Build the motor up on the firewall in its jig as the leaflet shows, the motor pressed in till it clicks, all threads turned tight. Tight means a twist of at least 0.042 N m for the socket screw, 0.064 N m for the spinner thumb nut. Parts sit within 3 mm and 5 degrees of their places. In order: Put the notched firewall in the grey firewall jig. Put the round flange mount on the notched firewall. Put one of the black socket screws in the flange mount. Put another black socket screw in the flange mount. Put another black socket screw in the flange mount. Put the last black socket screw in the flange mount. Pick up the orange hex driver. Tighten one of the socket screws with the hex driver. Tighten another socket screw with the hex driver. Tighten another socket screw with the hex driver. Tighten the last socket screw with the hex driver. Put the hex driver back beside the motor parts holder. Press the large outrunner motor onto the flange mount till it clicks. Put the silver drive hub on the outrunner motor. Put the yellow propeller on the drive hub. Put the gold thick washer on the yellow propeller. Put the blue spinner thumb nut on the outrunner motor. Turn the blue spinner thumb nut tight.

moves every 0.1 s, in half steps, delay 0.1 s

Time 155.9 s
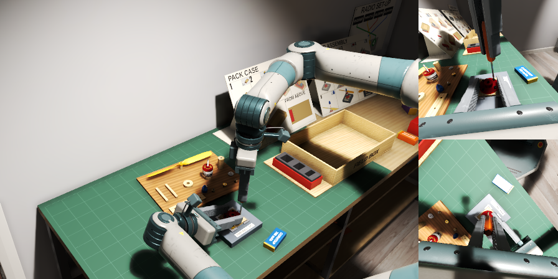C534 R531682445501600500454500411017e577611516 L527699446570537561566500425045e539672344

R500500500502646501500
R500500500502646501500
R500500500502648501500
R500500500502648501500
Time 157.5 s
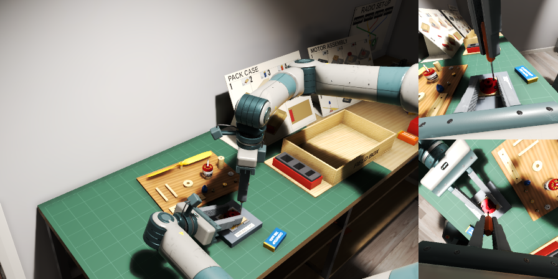C534 R531682446500600500534500594017e579624515 L527699446570537561566500425045e539672344

R502500497501646498500
R502500497501646498500
R502500497500648500500
R502500497500642500500
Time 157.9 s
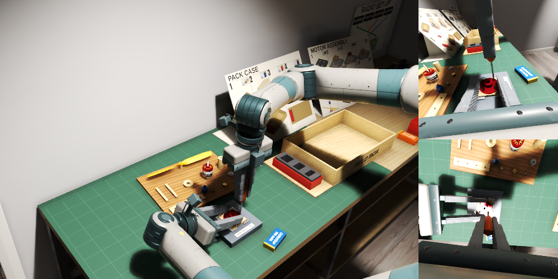C534 R531682446500600500594500534017e579628513 L527699446570537561566500425045e539673344

R502500497500604500500
R501500498498562499500
hold
hold
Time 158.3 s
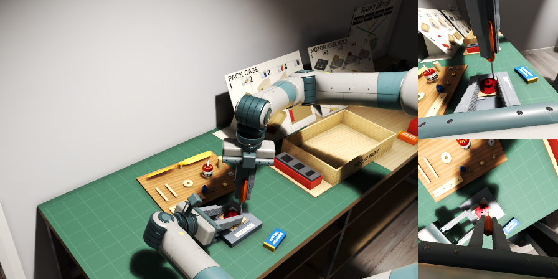C534 R531682446500600500600500491017e580631512 L527699446570537561566500425045e539673344

hold
hold
R501496496
R501494496
R501488496
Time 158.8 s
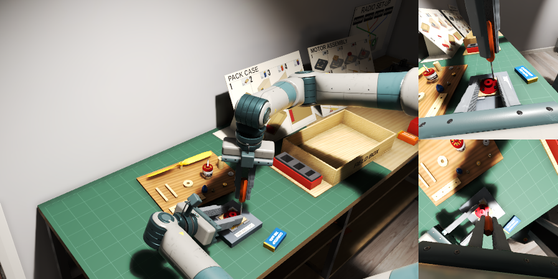C534 R531682446501600500599499488017e580631512 L527699446570537561566500425045e539673344

R501484496500492500500
R501484498499456502500e494474506
R501490498499414502500e491448513
R503494499499380502500e492442516
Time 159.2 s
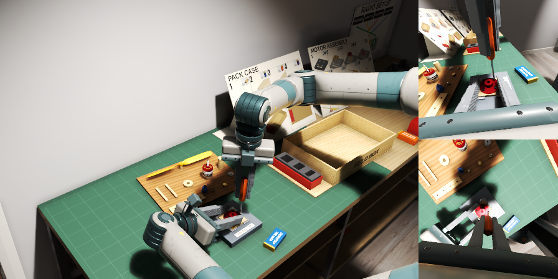C534 R531680445500600500600500498017e579628513 L527699446570537561566500425045e539673344

R501496498500362500500
R501498498500356500500
R501498498500354500500
R501498498497354501500
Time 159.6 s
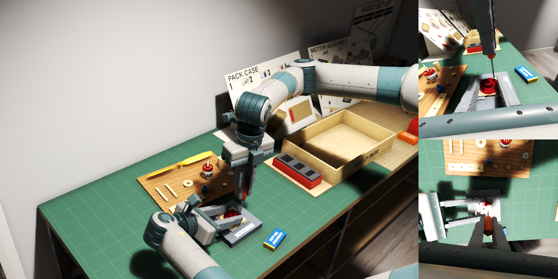C534 R531680445500600500570500571017e578621515 L527699446570537561566500425045e539673344

R503498499497354501500
R503498499499354502500
R501498498499354502500
R501498498499352502500e494476501
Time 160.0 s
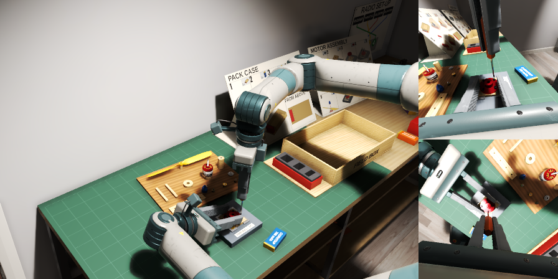C534 R531680446500600500511500599017e578618516 L527699446570537561566500425045e539673344

R501498498500352500500
R501496498500352500500
R503498499500352500500
R501498498499352502500
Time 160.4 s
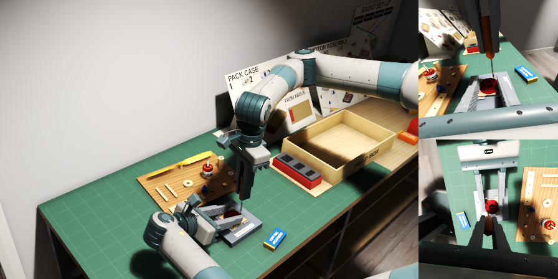C534 R531680446500600500438500578017e577614516 L527699446570537561566500425045e539673344

R501498498499352502500
R501498498500354500500
R501498498500354500500
R501498498500354500500e494478498
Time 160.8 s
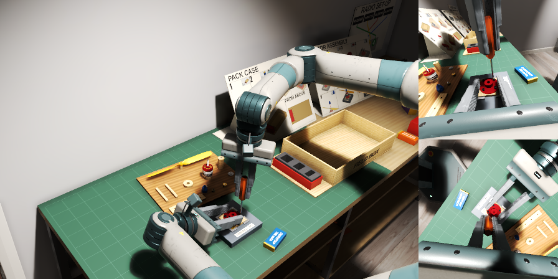C534 R531680446500600500400500503017e577612516 L527699446570537561566500425045e539673344

R501498498500352500500
R501498498500352500500
R503498499500352500500
R501498498500352500500
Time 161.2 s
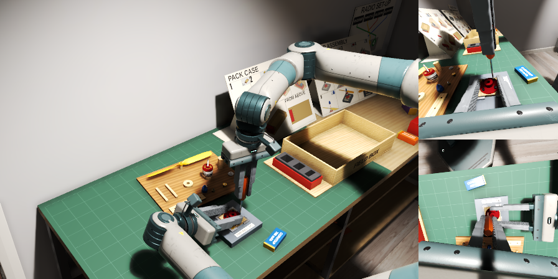C534 R531680446500600500421500439017e577609516 L527699446570537561566500425045e539672344

R501498498500352500500
R501498498500352500500
R501498498500354500500
R501498498500354500500
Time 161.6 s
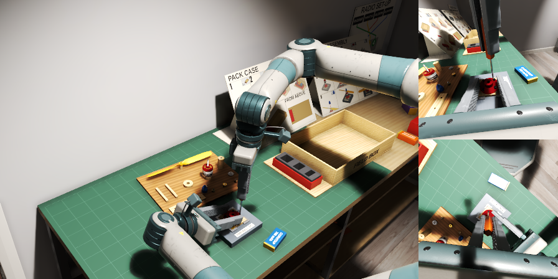C534 R531680446500600500496500400017e576607516 L527699446570537561566500425045e539672344

R501498498500360500500e496480499
R503500499500396500500
R503504499500438500500
R504506501
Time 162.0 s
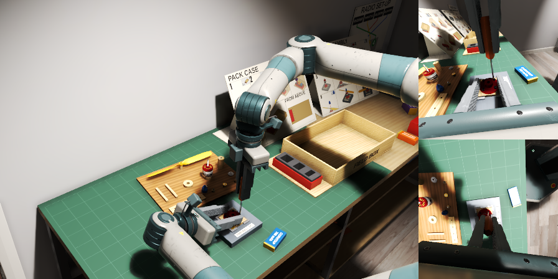C534 R531680446500600500552500414017e576605516 L527699446570537561566500425045e539672344

R503508499
R503508499
R501508498500498500500
hold
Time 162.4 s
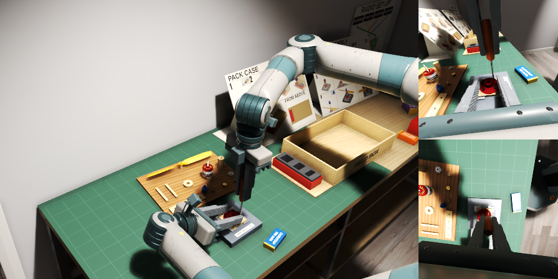C534 R531681446501600500558500418017e576605517 L527699446570537561566500425045e539672344

R499506497500506500500
R499506497500544500500
R499506497500586500500
R499506497499622502500
